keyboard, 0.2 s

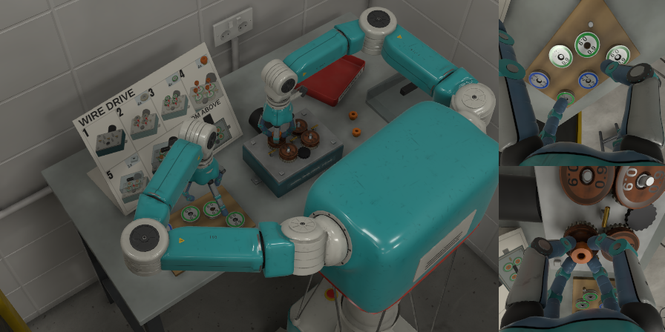R 58 1333 1098, 0 100 0, -9 0 -100, 24, tips 0 -19 124, 18 0 124, 0 18 124, -19 0 124. L -129 1311 899, 0 100 0, 81 0 59, 60, tips 0 37 124, 93 0 111, 0 -36 123, -92 0 112. Base. Camera 1453, -1 80 60, 100 1 0

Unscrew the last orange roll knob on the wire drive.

R> q24 x16 thumb 0 6 -3 index -6 0 -5 middle 0 -6 -4 ring 6 0 -5
